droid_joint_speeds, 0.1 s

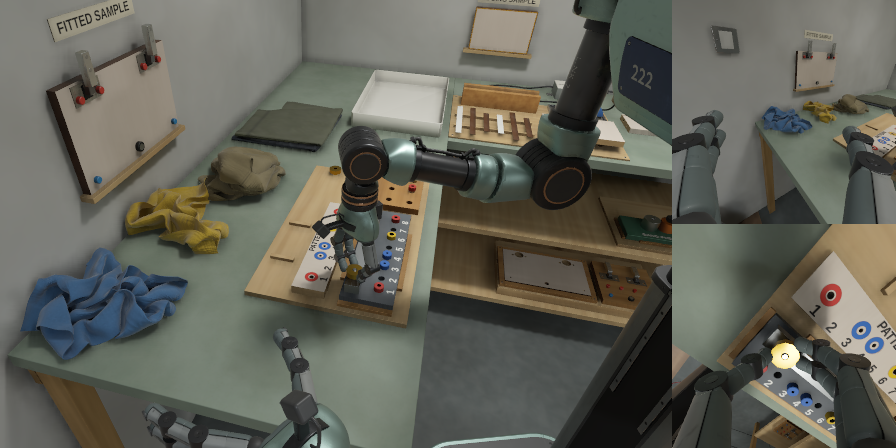R joints -1 -4 104 -4 -103 63, 408 -220 70, -1 0 -100, 44 -90 0, 23, tips 0 -20 145, 12 19 146, -12 19 146. L joints 5 7 86 91 -51 2, 593 104 229, 63 -77 -7, -77 -63 -5, 126, tips 0 75 145, 12 -74 147, -12 -74 147. Torso joints 855. Base. Camera 525 388 635, -10 -79 -60, -99 11 3

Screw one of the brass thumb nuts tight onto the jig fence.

[0.00, 0.01, -0.02, 0.02, 0.02, 2.02, 0.94, 0.000, 0.000, 0.000, 0.000, 0.000, 0.000, 0.000, 0.000, 0.000, 0.00, 0.00, 0.00, 0.00, 0.00, 0.00, 0.00, 0.000, 0.000, 0.000, 0.000, 0.000, 0.000, 0.000, 0.000, 0.000, 0.000, 0.000, 0.000, 0.00]
